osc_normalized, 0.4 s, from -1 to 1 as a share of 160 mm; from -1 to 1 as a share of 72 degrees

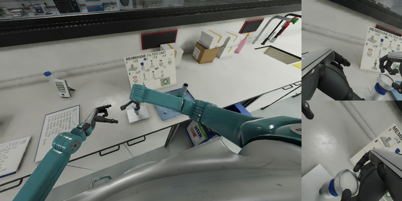R 484 -61 142, 0 -8 -100, 100 9 0, 29, tips 16 17 107, 17 77 107, 6 43 74. L 435 81 174, 17 -85 -50, -98 -19 0, 72, tips 15 12 123, 16 -106 124, 6 -44 74. Base. Camera 92 -25 653, 59 -20 -78, -33 -95 0

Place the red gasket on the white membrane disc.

[0.003, 0.010, 0.012, 0.000, 0.000, 0.000, 0.41, 0.000, 0.000, 0.000, 0.000, 0.000, 0.000, 0.000, 0.000, 0.000, 0.000, 0.000, 0.000, 0.000, 0.000, 0.000, -0.49, 0.000, 0.000, 0.000, 0.000, 0.000, 0.000, 0.000, 0.000, 0.000, 0.000, 0.000, 0.000]
